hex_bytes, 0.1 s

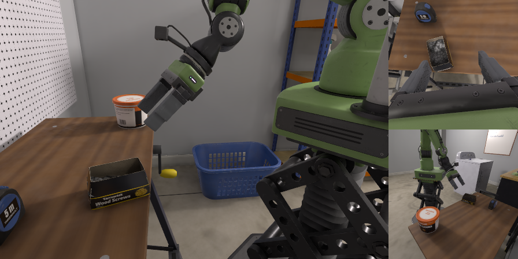R -90 153 453, -68 70 -23, -33 -1 94, 94. Camera 294, 1 38 92, 100 -2 0

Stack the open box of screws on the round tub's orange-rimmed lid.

8047428CA83A7B77CE000
